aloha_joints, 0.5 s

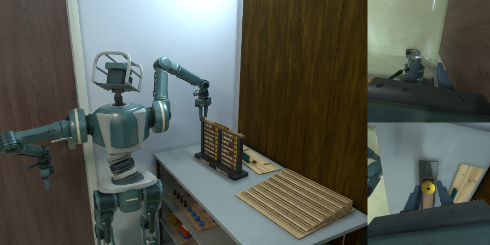R joints 148 8 108 108 33 59 -117, 236 -555 282, 0 0 -100, 48 -88 0, 37. L joints 83 114 -126 135 -122 59 -62, 168 412 6, 1 1 -100, 100 -1 1, 36. Torso joints 399. Base. Camera -1613 217 918, 90 -31 -32, -33 -94 -1
[1.454, 1.995, -2.204, 2.362, -2.123, 1.036, -1.074, 0.33, 2.581, 0.131, 1.885, 1.878, 0.578, 1.033, -2.040, 0.34, 0.399, 0.000, 0.000, 0.000]

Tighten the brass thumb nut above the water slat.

[1.454, 1.994, -2.203, 2.362, -2.122, 1.036, -1.074, 0.33, 2.689, 0.168, 1.955, 1.881, 0.433, 0.973, -2.406, 0.13, 0.399, 0.000, 0.000, 0.000]
